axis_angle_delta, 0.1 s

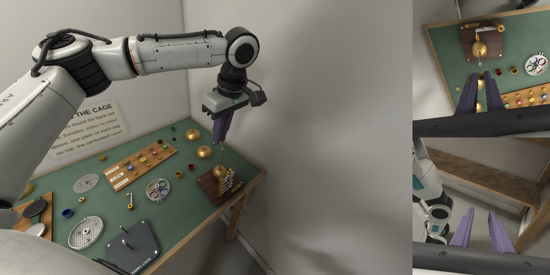R 243 -161 702, 13 88 -46, 99 -14 0, 30. L 504 123 1057, 8 13 -99, -87 50 0, 15. Base. Camera 150 31 1361, 72 28 -64, 36 -93 0

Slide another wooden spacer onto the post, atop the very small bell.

right position: 0.0 0.0 0.0
left position: -0.5 -0.6 0.0; gripper: 0.0
base: 0.0 0.0 0.0
